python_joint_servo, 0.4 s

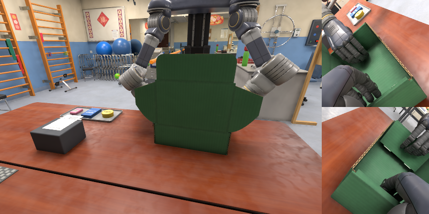R joints 32 34 -52 71 63 -83 -76, 475 -99 732, 0 2 -100, -1 100 2, 42, tips 15 18 124, 21 76 125, 4 76 125, -12 76 122, -28 78 110. L joints 34 42 -53 71 69 -90 -77, 486 125 775, 0 -1 -100, 10 100 -1, 28, tips 15 -27 124, 21 -69 125, 4 -70 125, -12 -66 122, -27 -68 109. Torso joints 537. Base. Camera 1011 24 1052, -90 -22 -38, -24 97 -2
right.servo_j([0.564, 0.599, -0.913, 1.237, 1.107, -1.448, -1.325])
right.gripper.move(0.042)
right.move_thumb(0.015, 0.018, 0.124)
right.move_index(0.021, 0.076, 0.125)
right.move_middle(0.004, 0.076, 0.125)
right.move_ring(-0.012, 0.076, 0.122)
right.move_little(-0.028, 0.078, 0.110)
left.servo_j([0.586, 0.725, -0.922, 1.238, 1.201, -1.565, -1.350])
left.gripper.move(0.028)
left.move_thumb(0.015, -0.027, 0.124)
left.move_index(0.021, -0.069, 0.125)
left.move_middle(0.004, -0.070, 0.125)
left.move_ring(-0.012, -0.066, 0.122)
left.move_little(-0.027, -0.068, 0.109)
torso.move(0.537)
base.move(0.000, 0.000, 0.000)

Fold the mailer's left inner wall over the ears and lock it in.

right.servo_j([0.558, 0.598, -0.921, 1.223, 1.088, -1.440, -1.324])
right.gripper.move(0.043)
right.move_index(0.020, 0.075, 0.126)
right.move_middle(0.004, 0.077, 0.127)
right.move_little(-0.028, 0.077, 0.110)
left.servo_j([0.588, 0.716, -0.922, 1.201, 1.195, -1.550, -1.387])
left.gripper.move(0.022)
left.move_thumb(0.015, -0.030, 0.123)
left.move_index(0.021, -0.065, 0.124)
left.move_middle(0.004, -0.068, 0.125)
left.move_ring(-0.012, -0.065, 0.122)
left.move_little(-0.028, -0.067, 0.109)
